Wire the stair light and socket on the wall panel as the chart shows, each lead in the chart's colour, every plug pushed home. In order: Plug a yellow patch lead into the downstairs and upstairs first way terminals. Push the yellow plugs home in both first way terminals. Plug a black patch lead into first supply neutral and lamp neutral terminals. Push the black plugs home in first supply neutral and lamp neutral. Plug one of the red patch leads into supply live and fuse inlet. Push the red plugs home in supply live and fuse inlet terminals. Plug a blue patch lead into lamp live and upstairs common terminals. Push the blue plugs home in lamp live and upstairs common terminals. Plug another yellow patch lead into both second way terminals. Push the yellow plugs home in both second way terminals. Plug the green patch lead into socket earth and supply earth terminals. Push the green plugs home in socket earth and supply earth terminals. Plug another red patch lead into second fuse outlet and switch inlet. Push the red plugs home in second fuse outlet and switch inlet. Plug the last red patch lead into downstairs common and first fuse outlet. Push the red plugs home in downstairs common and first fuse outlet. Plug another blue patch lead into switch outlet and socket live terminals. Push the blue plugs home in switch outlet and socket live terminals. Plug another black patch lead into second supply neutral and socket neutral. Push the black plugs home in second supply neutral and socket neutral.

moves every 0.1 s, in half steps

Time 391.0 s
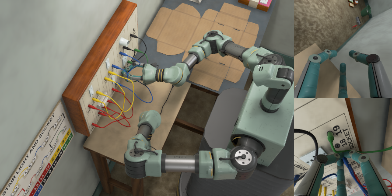C560 R471863488403516518494556417007t500490645i511505646m488500646e576857528 L482901388471569434472428437036t500526647i523487647m478487647e489825366

Ri506505500
R499498497t500491501m496507500
Rt500493502m498503500
Rt500493502m500501500
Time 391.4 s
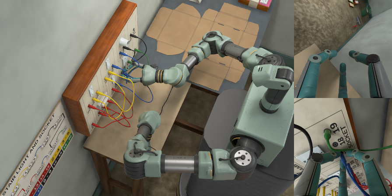C560 R471864487403517518495556417019t500484645i516509646m484509646e576858528 L482901387471569434472428437036t500526647i523487647m478487647e489825366

hold
Rt500493503
R499494502
Rt500493503
Rt500493503
R501494503
R506494502t500493503
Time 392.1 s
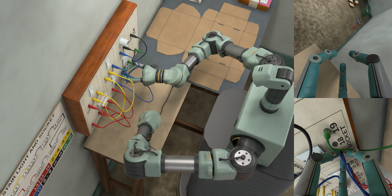C560 R471864487403517518495556417020t500482646i516509646m484509646e576858528 L482901387471569434472428437036t500526647i523487647m478487647e489825366

R513494499
R521494495
R525494491t500498501
R526496489t500504499
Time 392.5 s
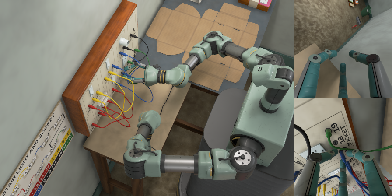C560 R474864486403516518494556418024t500476649i516509646m484509646e577859528 L482901388471569434472428437036t500526647i523487647m478487647e489825366

R521496491t500505498
R513496494t500505498
hold
hold
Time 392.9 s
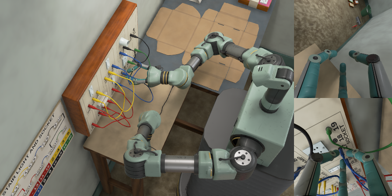C560 R476864485403516518494556418021t500482647i516509646m484509646e578860528 L482901387471569434472428437036t500526647i523487647m478487647e489825366

hold
R500498500501504503500
R498498499502506505500e489504489
R494500500504510506500
R492500499503512508500
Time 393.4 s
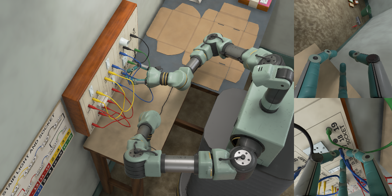C560 R476864485403514521490557418021t500482647i516509646m484509646e577861527 L482901387471569434472428437036t500526647i523487647m478487647e489825366

R494500500503512508500
R496498500503510508500
hold
hold
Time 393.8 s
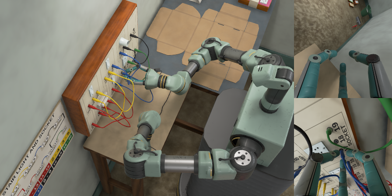C560 R474864485404509527483558420021t500482646i516509646m484509646e575864523 L482901387471569434472428437036t500526647i523487647m478487647e489825366

R502498501500502500500
hold
hold
Rt500502500i499499500m502499500
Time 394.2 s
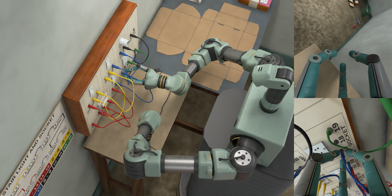C560 R474864486405509528482558421021t500482646i516509646m484509646e575864523 L482901387471569434472428437036t500526647i523487647m478487647e489825366

Rt500505500i496498500m504498500
Rm504498500
R500498500t500505500i496498500m504498500
Rt500505500i496498500m504498500
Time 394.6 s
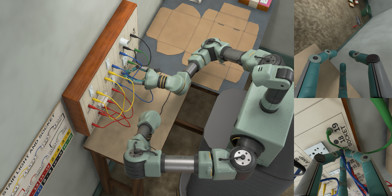C560 R474864486405509528482558421011t500487647i512507646m489507647e575864523 L482901387471569434472428437036t500526647i523487647m478487647e489825366

Rt500501500i496498500m504497500
Rt500499500i496497500m500499500
Rt500504498i496497498m505497497
Rt500515493i484491490m517490489
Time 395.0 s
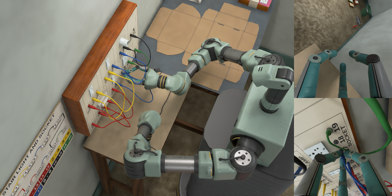C560 R474864486405509528482558421008t500488647i510505647m490506647e575864523 L482901387471569434472428437036t500526647i523487647m478487647e489825366

Rt500521488i477487482m524486482
R503496499i478488483m523487483
Rt500519489i479488484
R501496498
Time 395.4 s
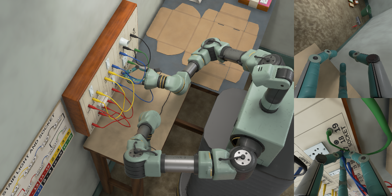C560 R474864486405509528482558421005t500490646i509505646m491506646e575864523 L482901387471569434472428437036t500526647i523487647m478487647e489825366

hold
hold
hold
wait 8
R497498501
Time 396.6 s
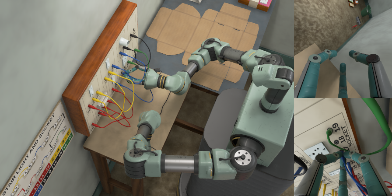C560 R474864486405509528482558421005t500490646i509505646m491506646e575864523 L482901387471569434472428437036t500526647i523487647m478487647e489825366

R493498502
R489496506t500520488i478487483m524486482
R484496509t500522486i475485480m527484479
R481498510t500524485i473484477m529483476
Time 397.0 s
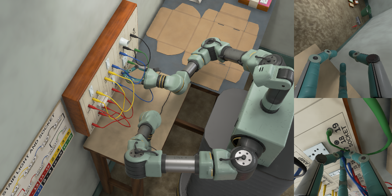C560 R473864486405509528482558420005t500490646i508505645m491506646e575864523 L482901387471569434472428437036t500526647i523487647m478487647e489825366

R481498510t500525484i472483475m530482474
hold
Ri472483476
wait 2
R492498503t500522486i474485479m527483478
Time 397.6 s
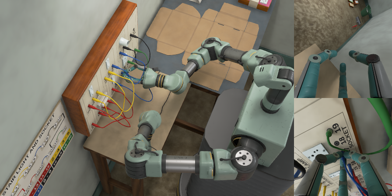C560 R472864487404509528482558420004t500490646i508505645m491506646e574863523 L482901387471569434472428437036t500526647i523487647m478487647e489826366

R495498502t500511493i486492490m515491489
R497498501t500497499i501500499m500500498
R501498498t500492501i507504501m494503501
Rt500492502i508504502m493503502
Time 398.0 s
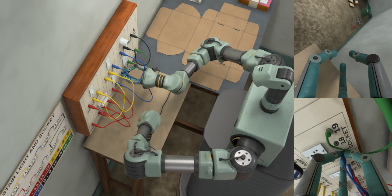C560 R472864487405510528482558420013t500485646i512507645m488507646e574863523 L482901388471569434472428437036t500526647i523487647m478487647e489826366

R505496498t500493502i507504502m493503502
R510494495t500498501i503502501m497501501
R517494494m500501500
R523496492i499500500m501500500
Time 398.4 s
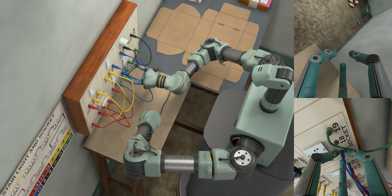C560 R473864486405509528482558420022t500481647i516510647m484509647e575864523 L482901387471569434472428437036t500526647i523487647m478487647e489825366

R525498491
R520498493
R511498494
R505496498t500501499
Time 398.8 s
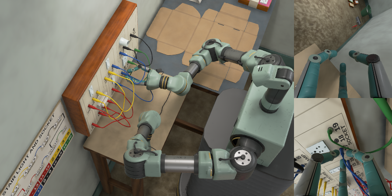C560 R476864485405509528482558420021t500481647i515509647m484509647e576865523 L482901387471569434472428437036t500526647i523487647m478487647e489825366

hold
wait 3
R502498501499496497500t500495500i504502500m497502499
R502496501498490495500t500492500i507504500m493504499
R503494503494482487500
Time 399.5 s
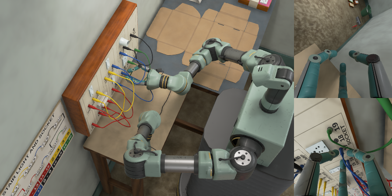C560 R476864485404511526485558420027t500478646i518511646m482511646e577864524 L482901387471569434472428437036t500526647i523487647m478487647e489825366

R505494504493474484500t500496500m496502500e513440548
R505494504491468479500
R505494504491466479500
R508492507491470479500
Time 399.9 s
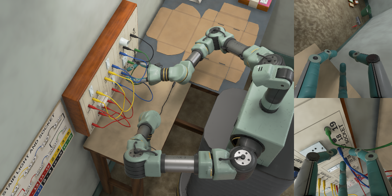C560 R476864485403523508506554416036t500474646i522513647m478513646e580853533 L482901387471569434472428437036t500526647i523487647m478487647e489825366

R511490511491476484500
R518486514494484489500
R527482513497490492500
R539478509
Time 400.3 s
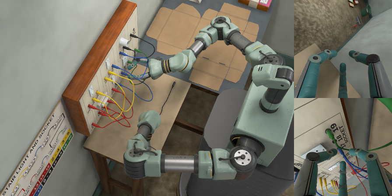C560 R479862487405531496520550415036t500474646i522513647m478513646e585844540 L482901388471569434472428437036t500526647i523487647m478487647e489825366

R550474505498498493500
R564474501494500487500
R574476503493502480500
R581484506492506471500
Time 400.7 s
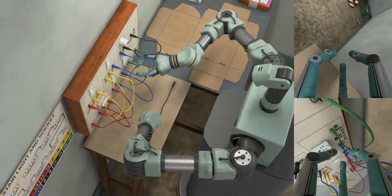C560 R490858488407537494524546414036t500474646i522513647m478513646e591838544 L482901388471569434472428437036t500526647i523487647m478487647e489825366

R578490509494512465500
R570496508498518463500
R560498506499522463500
R550500505502524462500
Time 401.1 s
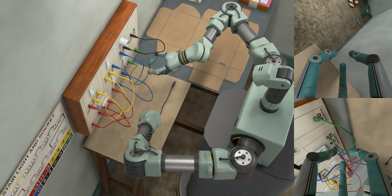C560 R503858490417556501524538411036t500474646i522513647m478513646e592829547 L482901388471569434472428437036t500526647i523487647m478487647e489825366

R545502505504524463500
R543506504506526464500
R544508502509526465500
R545514500511528468500
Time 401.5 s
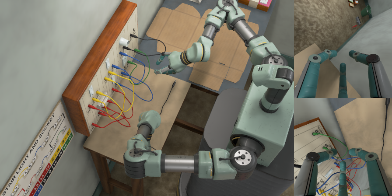C560 R512860492433573515518536409036t500474646i522513647m478513646e585819544 L482901388471569434472428437036t500526647i523487647m478487647e489825366

R545520500512528468500
R545528500515530472500
R542534502518532475500
R541540499520534478500
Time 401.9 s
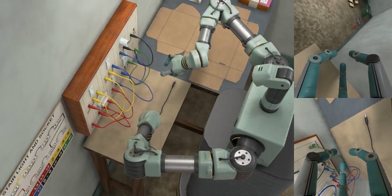C560 R520865493451581533509542409036t500474646i522513647m478513646e574809538 L482901388471569434472428437036t500526647i523487647m478487647e489825366

R537546498519534479500
R534550496518536481500
R531552497517536483500
R527554498517536483500
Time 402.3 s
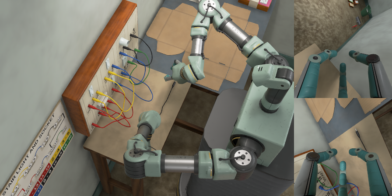C560 R527875493470581551495552415036t500474646i522513647m478513646e561803527 L482901387471569434472428437036t500526647i523487647m478487647e489825366

R525556497517536483500
R522558498515538482500
R522558500515538484500
R518556503513538484500e463540458
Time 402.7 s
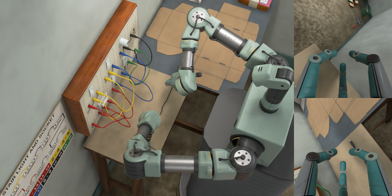C560 R531885494492577564481562423036t500474646i522513647m478513646e551805515 L482901387471569434472428437036t500526647i523487647m478487647e489825366

R514556508512536481500
R508558514508534480500
R501558520504532478500
R497552525504528480500
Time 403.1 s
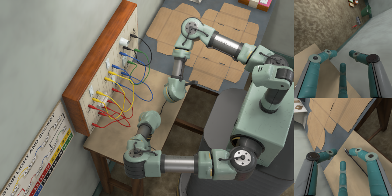C560 R533896496516572567474569433036t500474646i522513647m478513646e546813509 L482901387471569434472428437036t500526647i523487647m478487647e489825366

R492544525502522484500
R495528519502512490500
R496516511
R500504504500502500500
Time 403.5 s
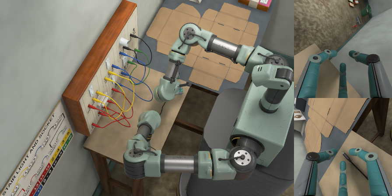C560 R532903500529569566473572436036t500474646i522513647m478513646e545819508 L482901387471569434472428437036t500526647i523487647m478487647e489825366

hold
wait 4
R502498501
hold
hold
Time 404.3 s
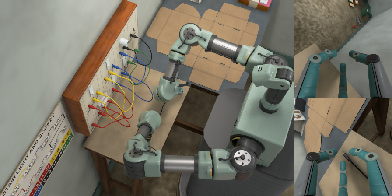C560 R532903500529569566472572436036t500474646i522513647m478513646e546820509 L482901387471569434472428437036t500526647i523487647m478487647e489825366

R501500503t500504500i496497500m503498500
R498504506500498500500
R495510507t500504500i496497500m503498500
R494514509t500504500i496498500m503498500
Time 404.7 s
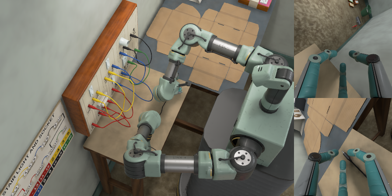C560 R531904501529569566473572436027t500479646i519511647m481511646e546821509 L482901387471569434472428437036t500526647i523487647m478487647e489825366

R494518510500498500500m503498500
R496518511t500505498i492496496m507496497
R497518507t500501500i499499500m502499500
R499518502t500504499i494497498m505498498
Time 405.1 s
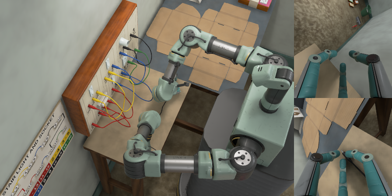C560 R530908503528569566473572436018t500482646i514508645m485508645e546824509 L482901387471569434472428437036t500526647i523487647m478487647e489825366

R500514500t500508497i490494495m509495496
R500510500t500499501i502501501m498501501
Ri506503503m496503503
Ri507506504m495504504
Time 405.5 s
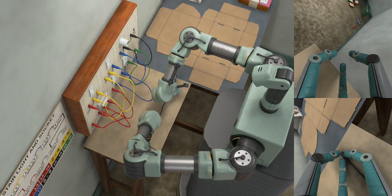C560 R530910503528569566473572436014t500483646i513506645m487506645e546826509 L482901387471569434472428437036t500526647i523487647m478487647e489825366

Ri506506503m495505504
Ri506506503m494506503
Ri506507503m494506503
Rt500504500i491497499m510496498
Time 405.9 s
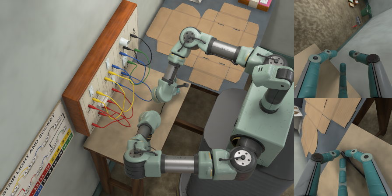C560 R530910503528569566473572436016t500482647i514506646m487506646e546826509 L482901387471569434472428437036t500526647i523487647m478487647e489825366

Ri485493491m515493491
hold
Ri489497493m511497493
Rt500501500i490501495m510501495
